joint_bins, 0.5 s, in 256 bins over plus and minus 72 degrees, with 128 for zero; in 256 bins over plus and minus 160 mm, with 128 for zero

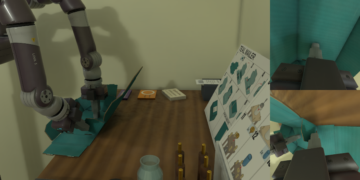R joints 13 63 23 90 -83 -43 81, 469 -126 849, 28 63 -72, -4 -74 -67, 0. L joints -19 71 3 91 0 15 -74, 456 54 815, 1 0 -100, -100 6 -1, 0. Torso joints 805. Base. Camera 768 -846 1225, -16 94 -31, 99 15 -4

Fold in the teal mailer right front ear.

156 122 144 143 126 127 92 0 128 128 128 128 128 128 128 0 128 128 128 128
